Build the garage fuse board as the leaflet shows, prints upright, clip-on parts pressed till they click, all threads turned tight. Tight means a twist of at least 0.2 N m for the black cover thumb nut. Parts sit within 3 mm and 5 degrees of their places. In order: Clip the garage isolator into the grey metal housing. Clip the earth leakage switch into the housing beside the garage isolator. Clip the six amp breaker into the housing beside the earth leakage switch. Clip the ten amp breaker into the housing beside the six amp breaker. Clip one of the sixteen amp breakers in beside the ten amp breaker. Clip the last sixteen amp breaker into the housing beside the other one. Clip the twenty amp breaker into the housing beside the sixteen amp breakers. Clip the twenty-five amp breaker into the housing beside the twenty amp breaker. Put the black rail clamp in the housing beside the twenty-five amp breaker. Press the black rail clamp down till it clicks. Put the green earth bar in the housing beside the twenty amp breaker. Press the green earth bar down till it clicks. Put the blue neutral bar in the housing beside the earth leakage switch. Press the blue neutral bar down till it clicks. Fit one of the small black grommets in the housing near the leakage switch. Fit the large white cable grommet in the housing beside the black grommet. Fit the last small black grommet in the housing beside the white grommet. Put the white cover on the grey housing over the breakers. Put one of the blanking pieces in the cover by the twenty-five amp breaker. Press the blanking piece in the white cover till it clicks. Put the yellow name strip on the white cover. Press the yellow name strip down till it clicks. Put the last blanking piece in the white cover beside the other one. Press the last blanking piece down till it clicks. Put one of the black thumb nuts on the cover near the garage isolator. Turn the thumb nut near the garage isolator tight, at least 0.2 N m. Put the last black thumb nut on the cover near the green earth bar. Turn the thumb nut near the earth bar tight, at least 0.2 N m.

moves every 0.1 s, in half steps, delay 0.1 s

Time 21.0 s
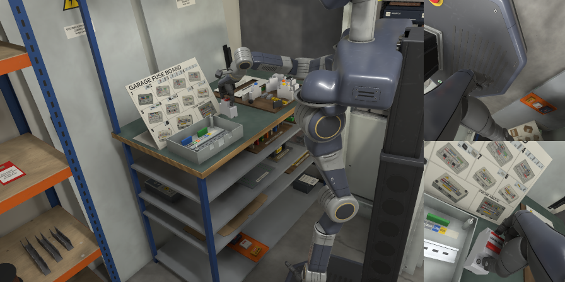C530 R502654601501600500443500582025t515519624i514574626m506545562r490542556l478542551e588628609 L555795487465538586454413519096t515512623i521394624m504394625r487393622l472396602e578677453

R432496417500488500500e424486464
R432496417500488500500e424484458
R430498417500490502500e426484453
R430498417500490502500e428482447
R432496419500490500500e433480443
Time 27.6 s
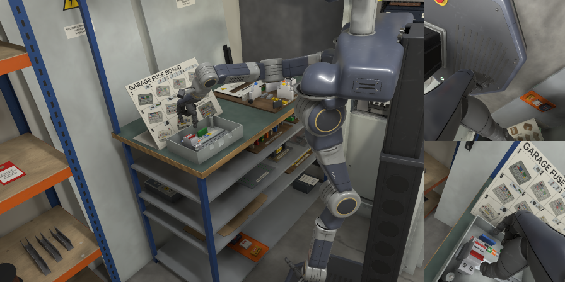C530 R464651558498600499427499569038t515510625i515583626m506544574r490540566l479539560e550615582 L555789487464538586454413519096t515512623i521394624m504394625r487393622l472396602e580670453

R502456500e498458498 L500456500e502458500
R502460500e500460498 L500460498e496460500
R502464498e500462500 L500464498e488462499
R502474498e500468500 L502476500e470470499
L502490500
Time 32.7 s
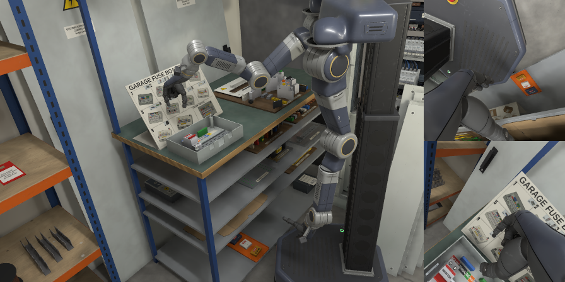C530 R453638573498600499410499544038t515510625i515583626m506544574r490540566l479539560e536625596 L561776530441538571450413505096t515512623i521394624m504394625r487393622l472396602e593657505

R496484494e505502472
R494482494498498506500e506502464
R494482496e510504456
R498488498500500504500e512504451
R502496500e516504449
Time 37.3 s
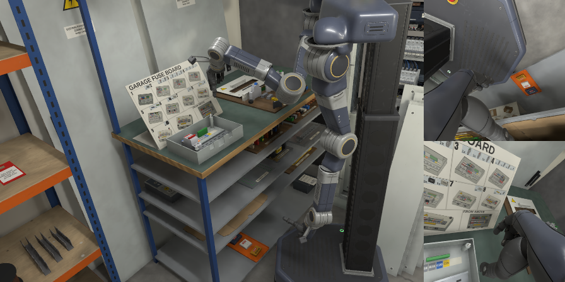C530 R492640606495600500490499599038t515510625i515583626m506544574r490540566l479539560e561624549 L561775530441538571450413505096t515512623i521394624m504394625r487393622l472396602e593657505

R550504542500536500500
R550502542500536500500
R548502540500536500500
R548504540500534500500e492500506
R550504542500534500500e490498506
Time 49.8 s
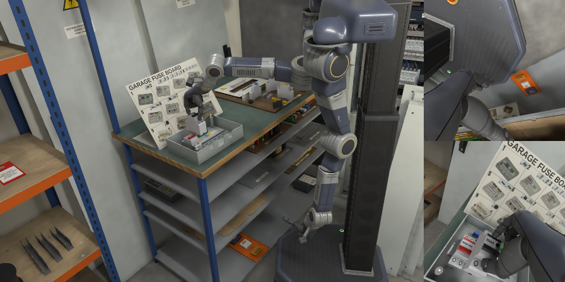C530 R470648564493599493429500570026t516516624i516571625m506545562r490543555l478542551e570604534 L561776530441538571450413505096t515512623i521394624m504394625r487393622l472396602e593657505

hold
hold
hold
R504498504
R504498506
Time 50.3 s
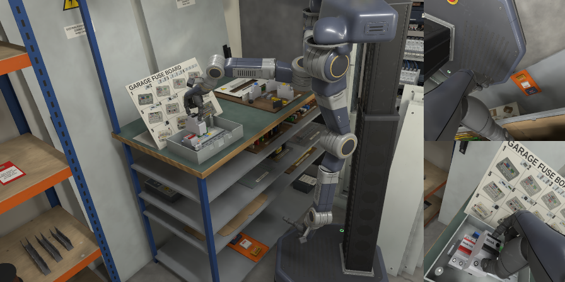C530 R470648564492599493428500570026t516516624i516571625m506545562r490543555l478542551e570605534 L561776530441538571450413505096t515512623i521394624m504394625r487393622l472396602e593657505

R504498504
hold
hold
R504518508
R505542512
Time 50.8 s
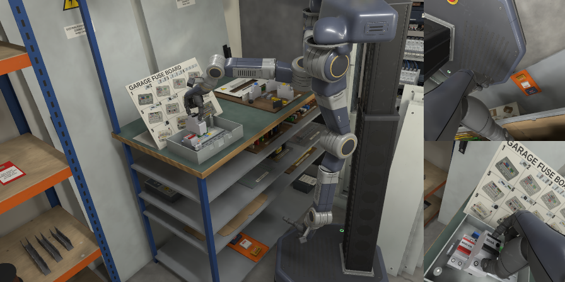C530 R470648564492599493428500570026t516516624i516571625m506545562r490543555l478542551e570605534 L561776530441538571450413505096t515512623i521394624m504394625r487393622l472396602e593657505

R506560510e504526508
R504576500e506528508
R497578488t507515498
R487570475
R478556465
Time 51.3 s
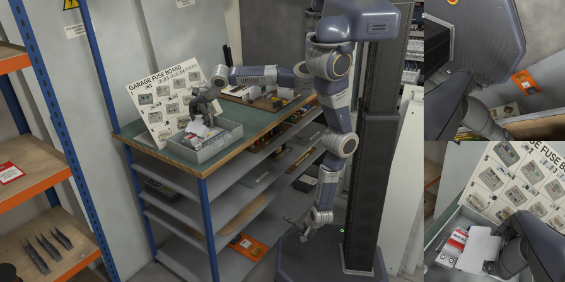C530 R473661571492600494430499571026t507516624i514570624m506545562r490543555l478542551e571611536 L562775531441537571451413505096t515512623i521394624m504394625r487393622l472396602e593657505

R479536469
R483526469
R487532471496494502500
R487534473
R487532475
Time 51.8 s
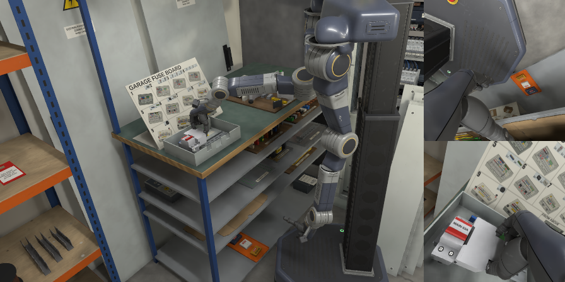C530 R472672569492599494430499571027t510516624i514570624m506545562r490543555l478542551e572617538 L561775531441538571451413505096t515512623i521394624m504394625r487393622l472396602e593657505

R489524477
R491516480
R493510480
R495502482
R495486482
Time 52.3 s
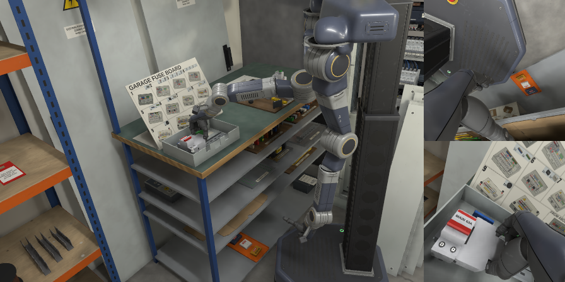C530 R471676568492599493429499571027t510516624i514570624m506545562r490543555l478542551e571619539 L561775531441538571451413505096t515512623i521394624m504394625r487393622l472396602e593657505

R495470484e496478490
R493458484e497474488
R495458484e496478490
R495472486
hold
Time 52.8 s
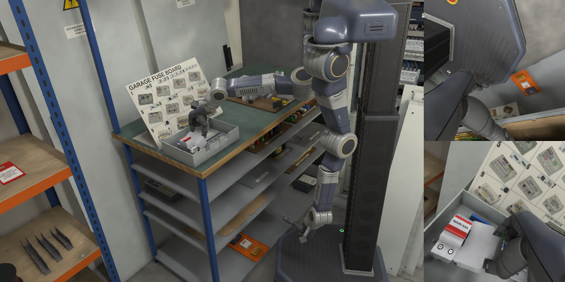C530 R471670567493599493429500570026t511517624i514571625m506545562r490543555l478542551e571615537 L561775530441538571451413505096t515512623i521394624m504394625r487393622l472396602e593657505

R497494488
hold
R497494488
R497484488t503515498
R497474488
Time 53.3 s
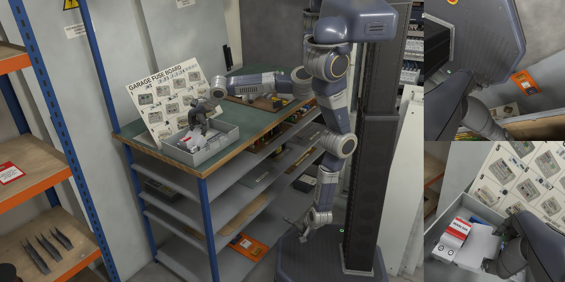C530 R471668567493600493429500570026t512517624i514571625m506545562r490543555l478542551e571615537 L561775531441538571451413505096t515512623i521394624m504394625r487393622l472396602e593657505

R498480490
hold
hold
Rt501515498
hold
R500504492496502500500
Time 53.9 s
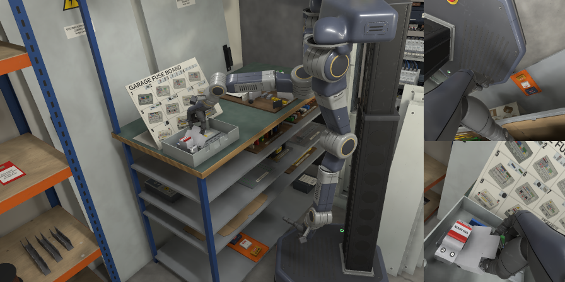C530 R470665566492599493428499570026t512517624i515571625m506545562r490543555l478542551e571613537 L561775530441538571450413505096t515512623i521394624m504394625r487393622l472396602e593657505

R501510488496504500500
R501514488
R500516492498500500500
R498522492
R498526492
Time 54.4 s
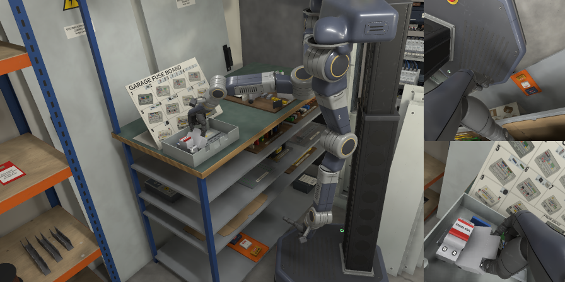C530 R471669566493599492430501572026t511517624i515571625m506545562r490543555l478542551e571615537 L561775531441538571451413505096t515512623i521394624m504394625r487393622l472396602e593657505

R498528492
R500538492e500510504
R496540490t506517497
R493532486
R491516484
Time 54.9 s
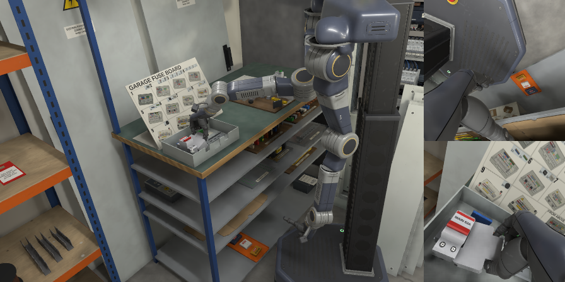C530 R472675567492599493431500572026t509516624i514570624m506545562r490543555l478542551e571617539 L561775531441538571451413505096t515512623i521394624m504394625r487393622l472396602e593657505

R493502484
R493482484
R493466484
R493456484498498502500
R495456486
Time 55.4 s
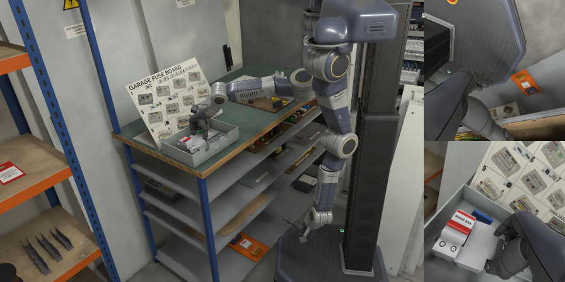C530 R471674566493599492431501572026t510516624i514571625m506545562r490543555l478542551e571617538 L561775531441538571451413505096t515512623i521394624m504394625r487393622l472396602e593657505

R497472488
R498488490
Rt504515498
hold
R500496494
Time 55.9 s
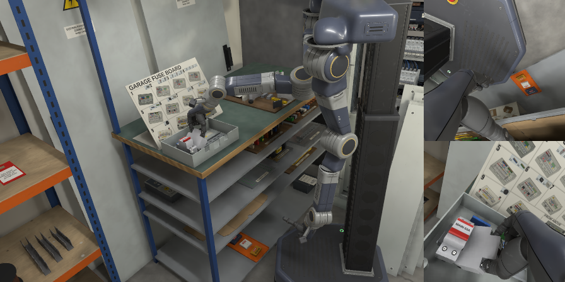C530 R470668565493599492430501572026t511517624i515571625m506545562r490543555l478542551e571615537 L561775530441538571450413505096t515512623i521394624m504394625r487393622l472396602e593657505

R500486494
R500476494
R500480496e500484494
R502490498
hold
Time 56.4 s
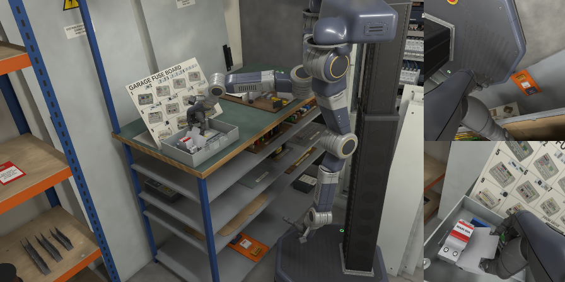C530 R470665565493599492430501572026t512517624i515571625m506545562r490543555l478542551e570613536 L561776530441538572450413505096t515512623i521394624m504394625r487393622l472396602e593657505

hold
R500504504496502498500t502515498
R500514508492506496500
R500518506
R502518502
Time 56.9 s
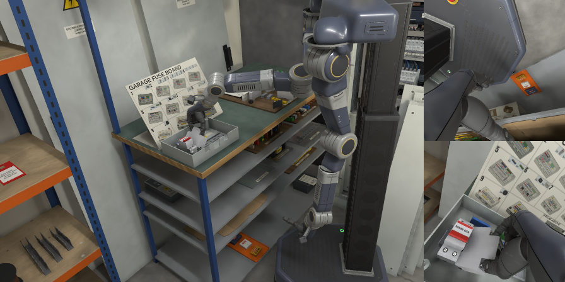C530 R470667565494599489432504573026t511516624i516571625m506545562r490543555l478542551e569612537 L561775530441538571450413505096t515512623i521394624m504394625r487393622l472396602e593657505

R502522500
R502526500
R502534498
R500542496
R496538492
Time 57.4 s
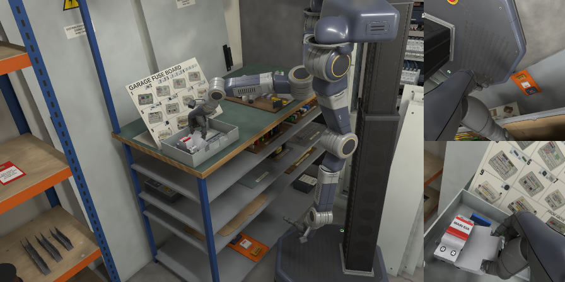C530 R471672566494599489433504574027t510515624i515570624m506545562r490543555l478542551e569615539 L561775531441537572451413505096t515512623i521394624m504394625r487393622l472396602e593656505

R494526492
R496512490
R496498490t506517498
R498480492e496484492
R496462492
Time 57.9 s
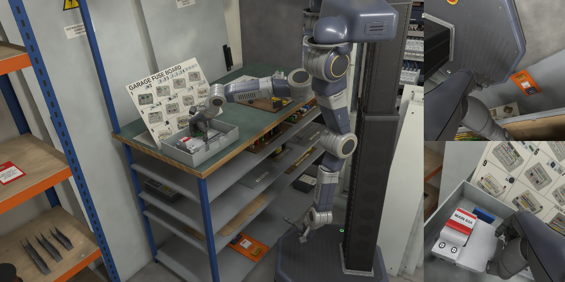C530 R471678567494599489433505574027t509516624i515570625m506545562r490543555l478542551e569618540 L561775531441538571451413505096t515512623i521394624m504394625r487393622l472396602e593657505

R496452490
R496454490
R496470492
hold
hold
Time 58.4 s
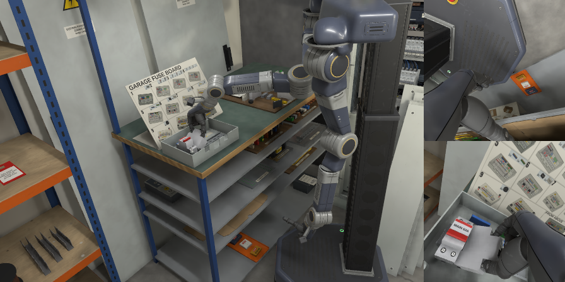C530 R470669566495599489432505574026t511516624i515571625m506545562r490543555l478542551e569613537 L561775530441538571450413505096t515512623i521394624m504394625r487393622l472396602e593657505

hold
R500484496
R500474496
R502478498
hold
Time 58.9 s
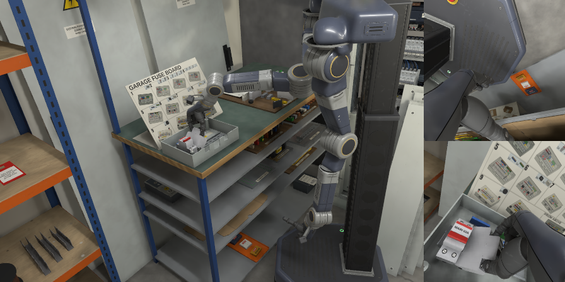C530 R470666565495599489432505573026t512516624i515571625m506545562r490543555l478542551e569612537 L561776530441538571450413505096t515512623i521394624m504394625r487393622l472396602e593657505

hold
hold
R500506500498502498500
R500516502
R500518500500502498500
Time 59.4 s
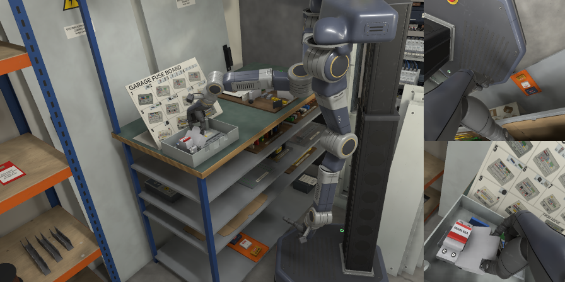C530 R470666566495599488433506574026t511516624i515571625m506545562r490543555l478542551e568612537 L561775530441538571451413505096t515512623i521394624m504394625r487393622l472396602e593657505

R500520498e496502504
R500522500
R502526498
R502532498
R500540496
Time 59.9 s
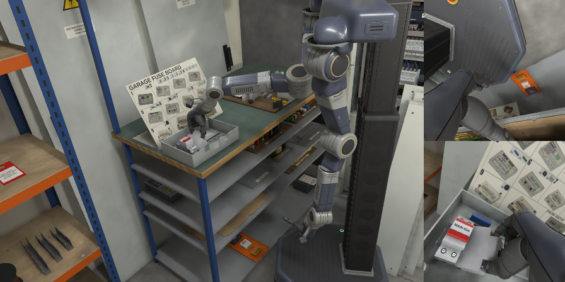C530 R470671566496599489434505575027t510516624i515570625m506545562r490543555l478542551e568613538 L561775530441537572451413505096t515512623i521394624m504394625r487393622l472396602e593656505

R496538492
R496528490
hold
R498500490498498500500t508516498
R498482490
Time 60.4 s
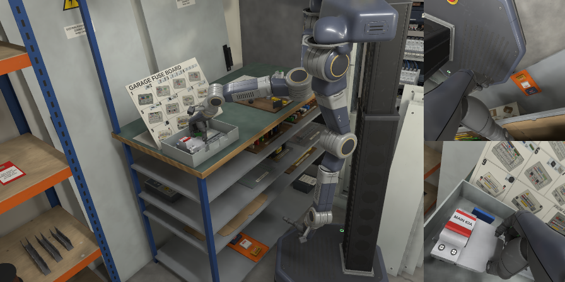C530 R470678567496599489434506575026t508516624i515570625m506545562r490543555l478542551e568617540 L561775531441538571451413505096t515512623i521394624m504394625r487393622l472396602e593657505

R496464490
R496452490e499472486
R497454488
R498470490
hold
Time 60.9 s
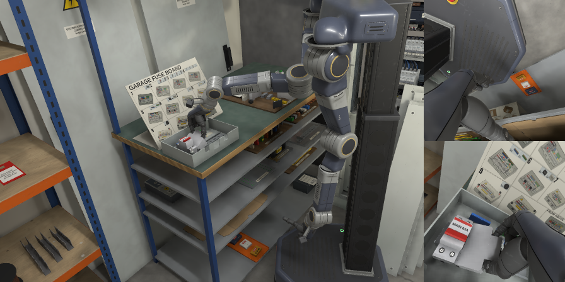C530 R470670566496599489433506574026t511516624i515571625m506545562r490543555l478542551e567613538 L561775531441538571451413505096t515512623i521394624m504394625r487393622l472396602e593657505

hold
hold
R500486496
R500476496
R502480498
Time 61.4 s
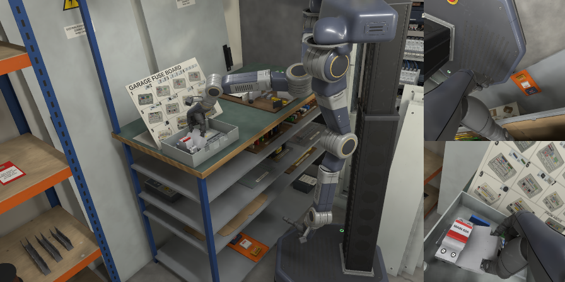C530 R470668566497599488433506574026t512516624i515571625m506545562r490543555l478542551e567612537 L561775530441538571450413505096t515512623i521394624m504394625r487393622l472396602e593657505

Rt503516497
hold
hold
R508482506
R513466513
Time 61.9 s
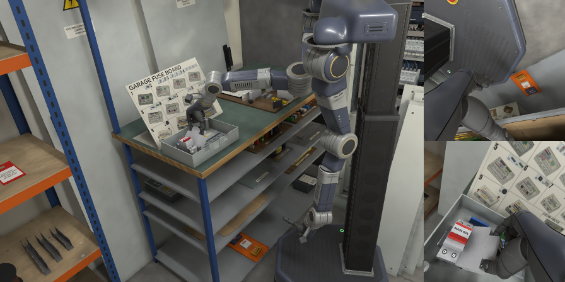C530 R470665565496599488433506574026t512516624i516571625m506545562r490543555l478542551e567611537 L561775530441538571450413505096t515512623i521394624m504394625r487393622l472396602e593657505

R517454517
R517446517t501516497i501484496e505472488
R515442515e501466488
R513444515e500472490
R511454513e502478492
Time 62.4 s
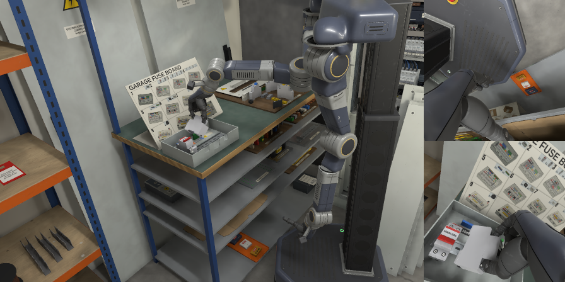C530 R473653569496599488433507574026t513516624i515571625m506545562r490543555l478542551e569605534 L561775530441538571451413505096t515512623i521394624m504394625r487393622l472396602e593656505

R510466508
R506480506
R504492504
Rt501516497
hold
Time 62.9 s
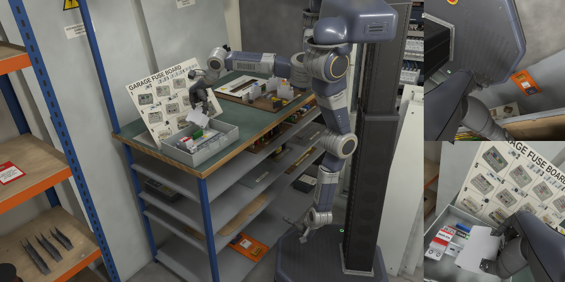C530 R475646571496599488433506574026t513516624i515571625m506545562r490543555l478542551e569601533 L561776530441538571450413505096t515512623i521394624m504394625r487393622l472396602e593657505

hold
Rt500516498
R510500506504500496500
R523504519510500490500
R535506530517498485500
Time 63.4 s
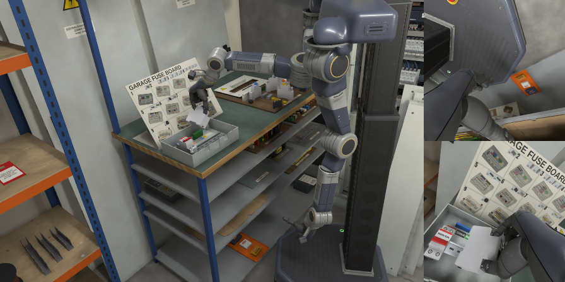C530 R476646572499600491433506574026t511516624i515571625m506545562r490543555l478542551e570602533 L561776530441538571450413505096t515512623i521394624m504394625r487393622l472396602e593657505

R542510538521498481500
R544512540523498479500
R546512540523498479500e508516502
R546512540523500479500e508516502
R546514540523500479500e510518502
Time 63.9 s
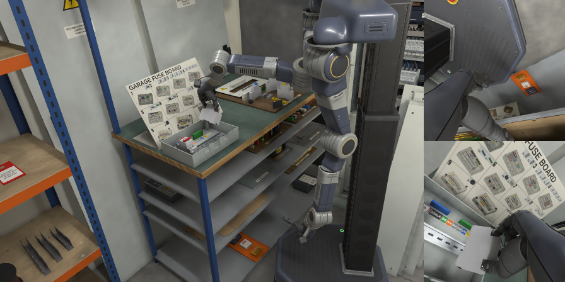C530 R487649582516598509433504574026t511516624i515571625m506545562r490543555l478542551e571606533 L561776530441538572450413505096t515512623i521394624m504394625r487393622l472396602e593657505

R546514540523498479500
R544514540523500479500
R544514540523500479500
R544514540523500479500
R546518540523500479500
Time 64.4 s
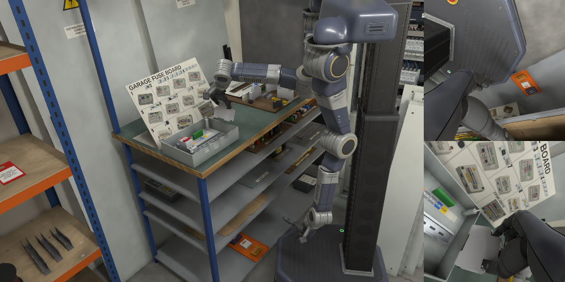C530 R501654595536588532433501574026t511516624i515571625m506545562r490543555l478542551e575615536 L561776530441538571450413505096t515512623i521394624m504394625r487393622l472396602e593657505

R546526540523500479500e515534513
R540540536521500481500e515536515
R531554525517500485500e513538519
R519552517510500490500e509530516
R510538508
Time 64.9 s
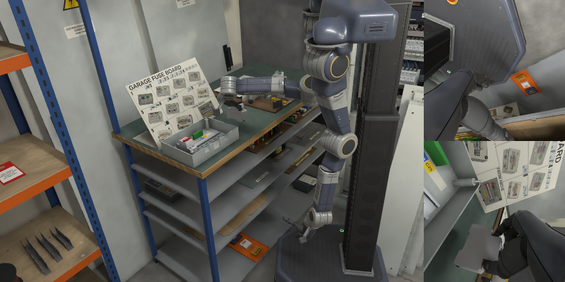C530 R512664604550572547433498574026t511516624i515571625m506545562r490543555l478542551e580625540 L561776530441538571450413505096t515512623i521394624m504394625r487393622l472396602e593657505

R504520502
hold
hold
R502498500i503483496
hold
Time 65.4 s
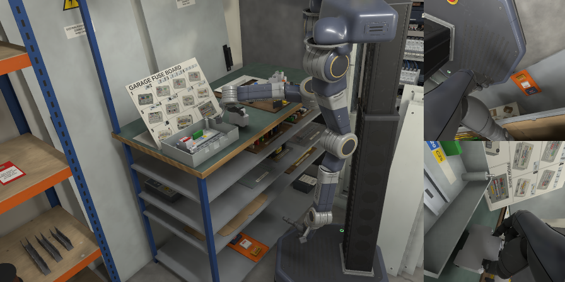C530 R512668605551572548433498574026t511516624i515571625m506545562r490543555l478542551e580626541 L561776530441538571450413505096t515512623i521394624m504394625r487393622l472396602e593657505

hold
R502506500504500496500
R502516500508500494500
R500520500508500492500
R500518498508500492500
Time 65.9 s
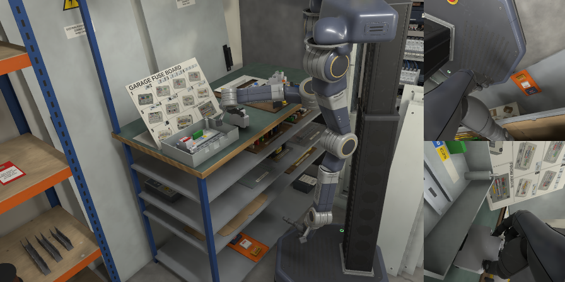C530 R513670605552569550433497574026t511516624i516570625m506545562r490543555l478542551e580628542 L561776530441538571450413505096t515512623i521394624m504394625r487393622l472396602e593657505

R502518500508500494500
R502516500508500494500
hold
R504508504500502498500
hold
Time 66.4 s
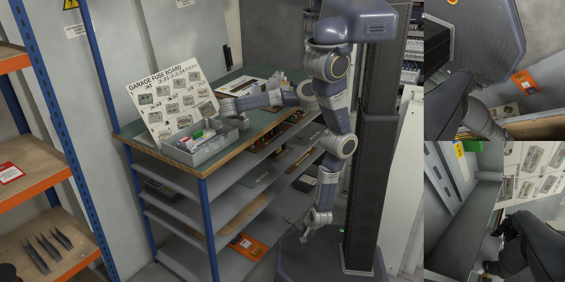C530 R512674604556562555433495574027t511515624i515570625m506545562r490543555l478542551e578630544 L561775530441537572450413505096t515512623i521394624m504394625r487393622l472396602e593657505

hold
Rt501509499i501492499
Rt501500500i500500501
Rt500499500i500502500
Rt500498500i500503500
Rt500497500i500504500
R506506504t502493500i501512501m500499503r500499502l500499501
Rt504494500i501514501m500499507r500498506l501497503
